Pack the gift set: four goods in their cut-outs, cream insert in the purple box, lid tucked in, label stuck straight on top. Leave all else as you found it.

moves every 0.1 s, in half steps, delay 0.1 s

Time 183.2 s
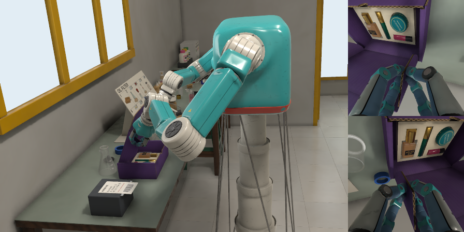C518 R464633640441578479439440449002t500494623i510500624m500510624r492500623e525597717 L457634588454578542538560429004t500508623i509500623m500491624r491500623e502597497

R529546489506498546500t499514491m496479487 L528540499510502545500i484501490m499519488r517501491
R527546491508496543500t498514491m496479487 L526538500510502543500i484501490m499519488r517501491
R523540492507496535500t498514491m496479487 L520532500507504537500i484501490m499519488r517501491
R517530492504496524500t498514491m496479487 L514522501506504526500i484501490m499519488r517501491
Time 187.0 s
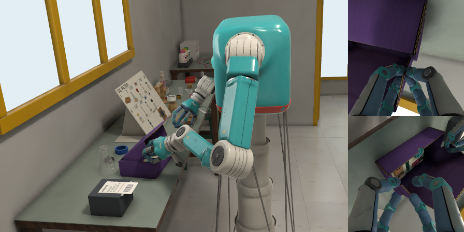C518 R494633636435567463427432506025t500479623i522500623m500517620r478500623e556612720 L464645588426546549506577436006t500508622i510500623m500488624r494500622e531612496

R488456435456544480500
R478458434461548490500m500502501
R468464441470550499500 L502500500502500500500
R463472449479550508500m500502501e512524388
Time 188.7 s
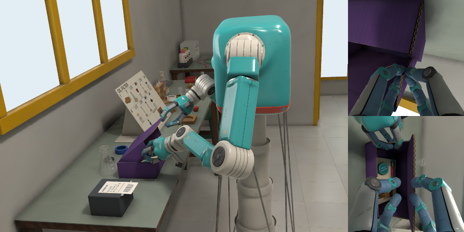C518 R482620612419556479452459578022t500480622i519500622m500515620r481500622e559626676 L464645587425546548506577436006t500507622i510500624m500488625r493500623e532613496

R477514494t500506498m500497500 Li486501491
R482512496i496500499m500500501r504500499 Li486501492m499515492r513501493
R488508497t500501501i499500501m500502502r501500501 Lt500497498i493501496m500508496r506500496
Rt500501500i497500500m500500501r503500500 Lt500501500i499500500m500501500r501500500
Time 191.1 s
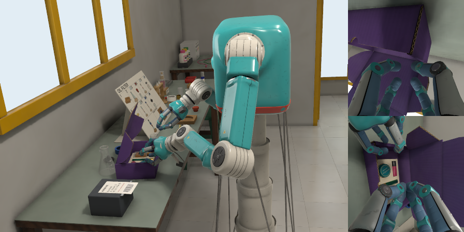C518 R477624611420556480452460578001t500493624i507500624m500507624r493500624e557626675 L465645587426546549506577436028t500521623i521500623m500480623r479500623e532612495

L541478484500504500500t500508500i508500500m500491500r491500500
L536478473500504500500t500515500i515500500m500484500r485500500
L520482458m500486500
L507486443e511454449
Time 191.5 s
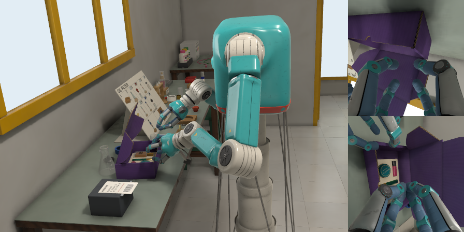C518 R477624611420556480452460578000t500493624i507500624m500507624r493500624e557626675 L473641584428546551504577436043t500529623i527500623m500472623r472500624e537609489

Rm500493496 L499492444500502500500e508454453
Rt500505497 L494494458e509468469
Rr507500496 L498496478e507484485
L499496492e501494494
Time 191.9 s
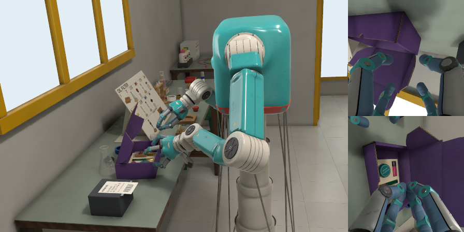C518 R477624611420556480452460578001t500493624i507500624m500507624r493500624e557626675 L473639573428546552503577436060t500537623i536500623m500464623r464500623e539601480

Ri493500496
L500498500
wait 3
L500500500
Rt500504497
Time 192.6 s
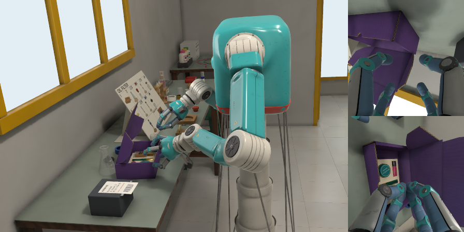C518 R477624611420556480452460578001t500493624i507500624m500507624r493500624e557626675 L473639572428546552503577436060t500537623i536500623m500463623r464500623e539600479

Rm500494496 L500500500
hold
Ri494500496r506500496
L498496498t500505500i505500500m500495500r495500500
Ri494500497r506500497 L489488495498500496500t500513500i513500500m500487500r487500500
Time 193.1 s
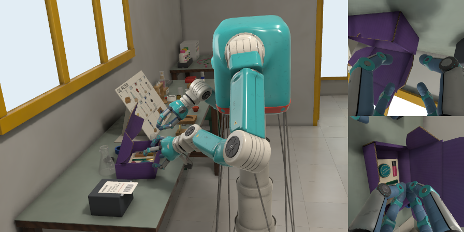C518 R477624611420556480452460578001t500493623i507500624m500507623r493500624e557626675 L473639572428546552503577436060t500537623i536500623m500463623r464500623e540600479

L475474488497502492500t500520500i521500500m500479500r479500500
Rm500494497 L454456482497506486500t500525500i525500500m500475500r474500500
L436442482494506482500t500522500i525500499m500475499r475500499
L427432495494506480500t500513500m500483499r483500499
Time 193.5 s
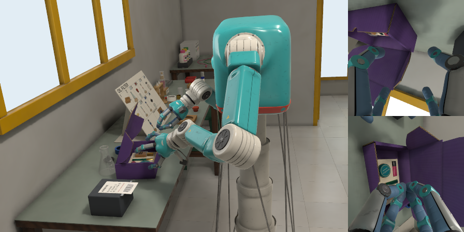C518 R477624611420556480452460578001t500493623i507500624m500507623r493500624e557626675 L467635570432551552507576435099t500557624i556500624m500444624r444500624e530592476

L425428513494508480500t500508499
Rt500504498 L431434534496508482500
L437442554498508482500
Ri494500497 L447452575500510482500
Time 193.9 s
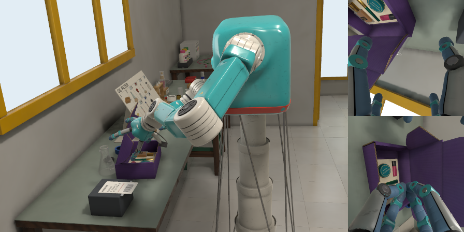C518 R477624611420556480452460578001t500493623i507500624m500507623r493500624e557626675 L451621572442562553513571431126t500572623i572500623m500427623r427500623e507575477

L454462589501510484500
L463476596501510484500
L467490599502510482500
L471502599502508482500
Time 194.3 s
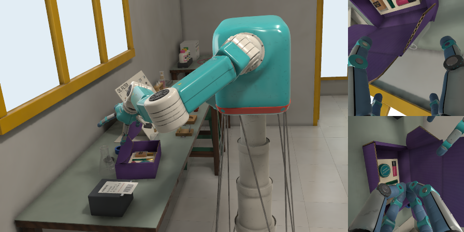C518 R477624611420556480452460578001t500493623i507500624m500507623r493500624e557626675 L441614590455569557517569430126t500573623i573500623m500427623r427500623e489571492

L473512599502510482500
L473526597502510480500
Rr506500497 L470540587502510478500
L467566573502512476500
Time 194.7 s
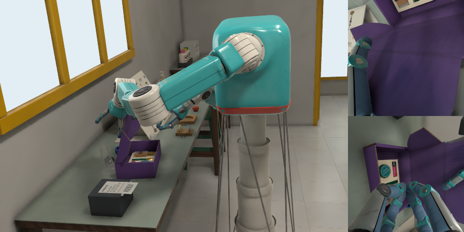C518 R477624611420556480452460578001t500493623i507500624m500507623r493500624e557626675 L435616612470573561522568430126t500573623i573500623m500427623r427500623e477573512

L463592558502512474500
R496500500 L465612535502510476500
Rt500503498i495500497 L476612522504508482500
L489588511503504492500i486500508
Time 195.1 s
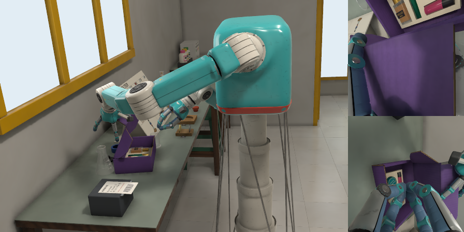C518 R477624611420556480452460578001t500493623i507500624m500507623r493500624e557626675 L428628625492577563528563427126t500573623i585500616m500427623r427500623e473576532

Rm500495497 L501586506i474500516
L494502503500500500500i465500520m500501500
Li456500524
L492508501t500505498i456500519
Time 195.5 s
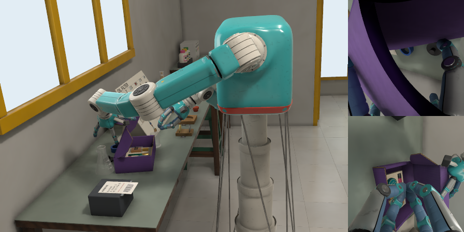C518 R477624610420556480452459578002t500493623i507500623m500507623r493500624e557626675 L428630626503576565530561427126t500568624i594500610m500427623r427500623e473578540

Lt500502499i462500513
Li461500512
L495522492i463500510
L497522492i463500509
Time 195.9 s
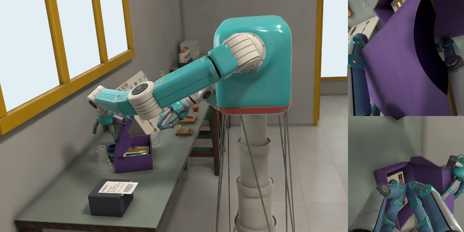C518 R477624611420556480452460578002t500492623i507500623m500508623r493500624e557626675 L427628628501575566529563428126t500572623i578500620m500428623r427500623e473578539

L497520492i463500509
L497518492i463500509
L497518492t500503499
L499518492
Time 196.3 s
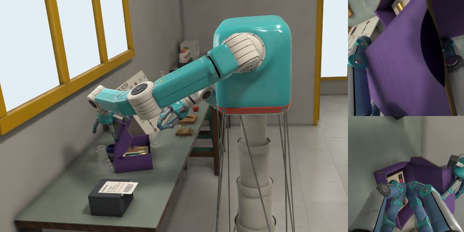C518 R477624611420556480452460578002t500492623i507500623m500508623r493500624e557626675 L427628628501575566529563428126t500571623i573500622m500428623r427500623e473578538

L499518490
L499518490
L499516490i472500505
Lt500503499i475500504
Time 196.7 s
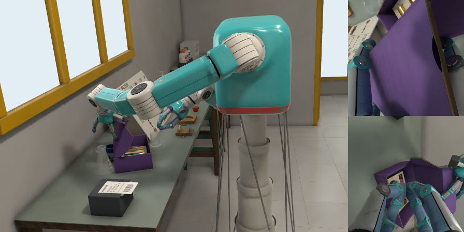C518 R477624611420556480452460578002t500492623i507500623m500508623r493500624e557626675 L427627628500575566529563428126t500572623i567500625m500428623r427500623e473577538

L499516492i477500504
Lt500504499i480500504m500499500
L499514490i482500504
L499512490i483500504
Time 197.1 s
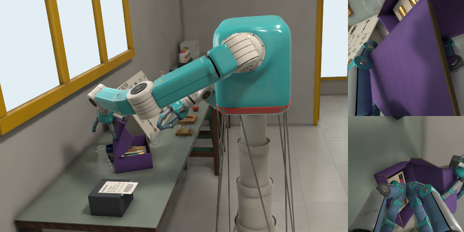C518 R477624611420556480452460578002t500492623i507500623m500508623r493500624e557626675 L427627628500575566529563428126t500572624i565500626m500427623r427500623e473577538

L501506490i485500504
L501498490i486500504
L501490490t500504498i489500503
L501484490i493500502
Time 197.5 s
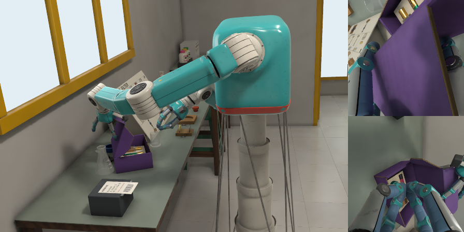C518 R477624611420556480452460578002t500492623i507500623m500508623r493500624e557626675 L427626627500575566529563428126t500573623i561500627m500427623r427500623e473577537

L501478490i498500500
L501474490t500501500i504500499e495484486
L501470488t500498501i513500496
L501466488t500497501i515500495
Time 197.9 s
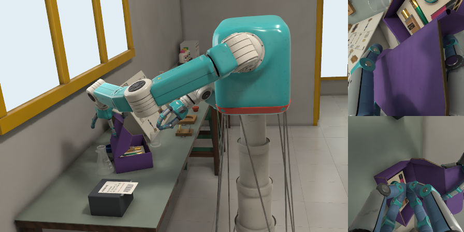C518 R477624611420556480452460578002t500492623i507500623m500508623r493500624e557626675 L427621625499576565530563428126t500576622i559500628m500427623r427500623e472574535

Rt500503498 L501466486
L501464486
L503464484i503500499
L503464484
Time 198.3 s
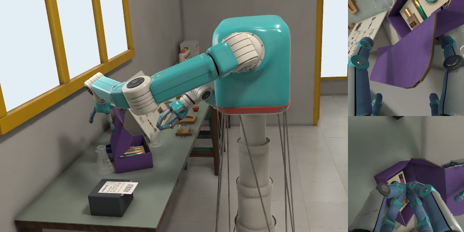C518 R477624611420556480452460578002t500492623i507500623m500508623r493500624e557625675 L426614622499575566530563428126t500573623i571500624m500427623r427500623e471571531

L503462484
L503462484
L502460482
L502454480
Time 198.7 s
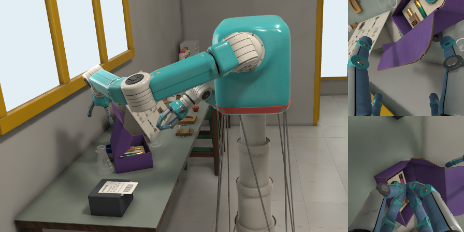C518 R477624611420556480452460578002t500492623i507500623m500508623r493500624e557625675 L426607619499576566530563428126t500573623i573500623m500427623r427500623e471568527

Rt500501500i499500500m500498500r502500500 L502450476
L502446476
Ri499500500 L502446476e498468478
L504448476
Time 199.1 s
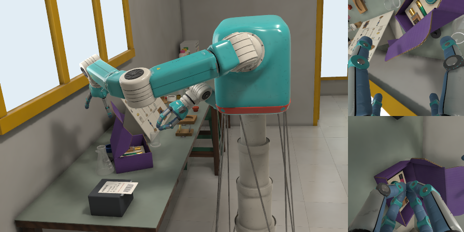C518 R477624611420556480452460578003t500492623i508500624m500508624r492500625e557625675 L426596614499575566530563428126t500573623i573500623m500427623r427500623e471563522

Rt500502499 L502458480
Rt500500499i500500499m500499498r502500498 L503470486
Rt500501498i495500497m500495496r507500496 L501482492
hold
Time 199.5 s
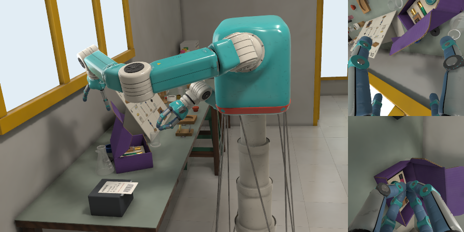C518 R477624611420556480452460578004t500491623i508500624m500508624r492500624e557626675 L427588610499576566530563428126t500573623i573500623m500427623r427500623e471558518

Rt500501498
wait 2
R498502504500498498500
R493508513501496492500
R487518529505494486500t500499500i499500499m500499499r502500498
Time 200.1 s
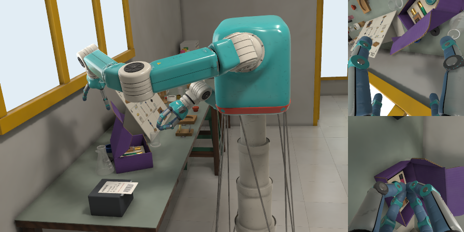C518 R476624611420557479451460578004t500491622i507500623m500508623r494500624e557626675 L427588610499575566530563428126t500573623i573500623m500427623r427500623e471557518

R480528546508492479500t500490501i510500500m500509500r491500500
R472538563514490473500t500482501i520500500m500519500r480500500
R465544576521488468500t500482501i521500501m500521501r478500501e450482547
R459546580529490465500r484500500e438474542
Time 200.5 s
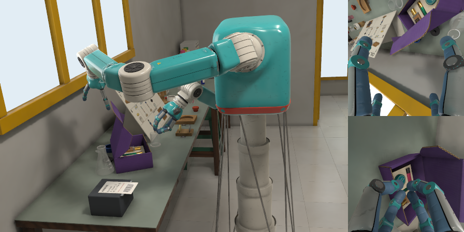C518 R472631620431569479441463572020t500482623i514500623m500515623r487500623e552624681 L427588610499575566530563428126t500573623i573500623m500427623r427500623e471557518

R459542576535492465500t500496500m500507500
R464534564537494468500i503500500
R468526551534496473500r499500500
R477516534526498478500i499500499
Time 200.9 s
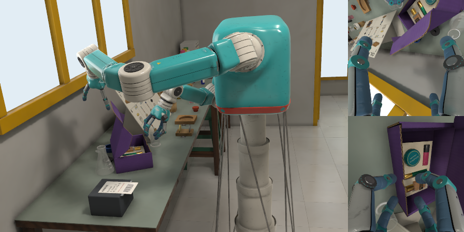C518 R464641637452588495428464559045t500471623i529500624m500529623r471500623e539618687 L426588610499576566530563428126t500573623i573500623m500427623r427500623e471557518

R486508521517500484500
R495502511509500491500t500501500m500499500r501500500
R498498502504500498500
hold
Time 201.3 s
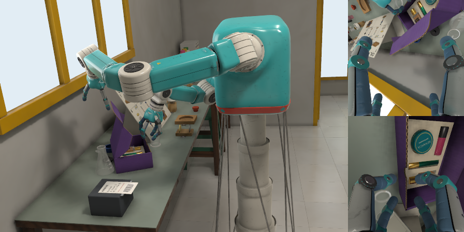C518 R460644643464593507423466554044t500471623i528500623m500529623r471500623e531614686 L426588610499576566530563428126t500573623i573500623m500427623r427500623e471557518

hold
R502498500
R500502502
R496508504
R493516509
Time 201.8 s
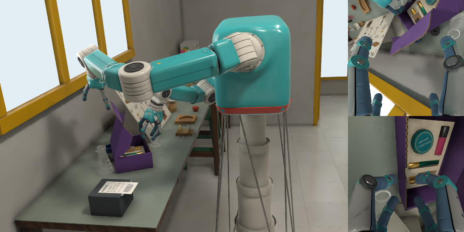C518 R460644643464593508423465554043t500472623i528500623m500528623r472500623e531614686 L426588610499576566530563428126t500573623i573500623m500427623r427500623e471557518

R489522511
R491526509500500502500
R492526505
R496524502
